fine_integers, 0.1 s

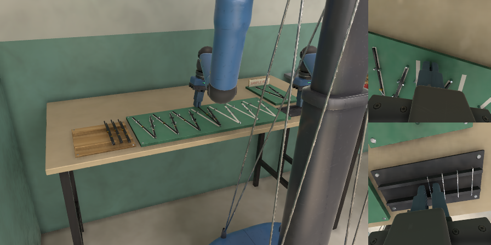R 325 -311 22, 0 0 -100, 0 -100 0, 13. L 488 137 23, 3 17 -98, 6 -98 -17, 3. Base. Camera -701 673 547, 84 -33 -43, -37 -93 0
32468,-31059,2212,31366,19,2,1300,48837,13735,2335,-29659,-814,-553,292,0,0,0

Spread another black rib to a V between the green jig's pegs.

32479,-31062,1885,31366,22,16,1300,48657,15239,2509,-29679,-1996,-575,0,2,13,-1
